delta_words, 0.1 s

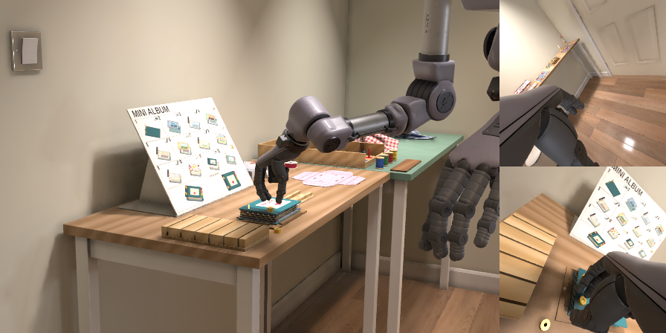R 55 361 1498, 4 100 -1, -71 3 70, 25, tips 15 26 124, 22 67 125, 5 67 125, -11 40 66, -27 37 60. L 241 200 665, 0 100 0, 88 0 48, 96, tips 15 12 123, 26 -105 124, 5 -106 125, -16 -106 122, -40 -102 103. Base. Camera 439, 0 19 98, 100 -1 0

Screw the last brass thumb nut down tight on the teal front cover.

R right 3 down 7 near 11 tipnear 1 ccw 22 tipleft 1 open 1t500499500i500500500m500500500r500500500l500500500 L right 0 B500500500
